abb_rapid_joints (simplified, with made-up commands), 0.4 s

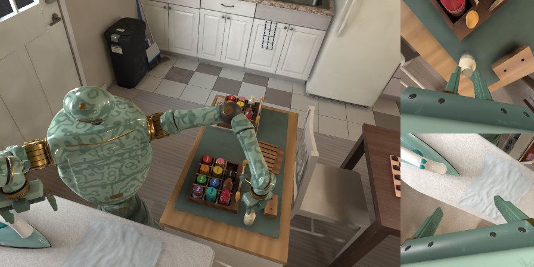R joints 135 56 -89 118 -106 139 -165, 331 -245 336, 0 0 -100, 0 100 0, 110. L joints -36 124 15 83 143 -77 27, 469 509 112, 0 0 -100, -4 100 0, 27. Torso joints 358. Base. Camera 919 8 1149, -64 32 -70, 39 92 6
T_ROB_R: MoveAbsJ [135.5,56.2,-88.6,117.9,-106.5,139.2,-165.1], v10, fine, tool0;
T_ROB_R: g_MoveTo 110.0;
T_ROB_L: MoveAbsJ [-35.8,124.1,15.5,82.7,142.9,-76.7,26.7], v10, fine, tool0;
T_ROB_L: g_MoveTo 27.3;
Set_torso [357.8];
Set_base [0.0,0.0,0.0];

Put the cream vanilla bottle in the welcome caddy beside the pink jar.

T_ROB_L: MoveAbsJ [-37.3,123.9,15.7,82.7,141.9,-75.0,26.5], v30, fine, tool0;
Set_base [-0.2,0.1,0.0];
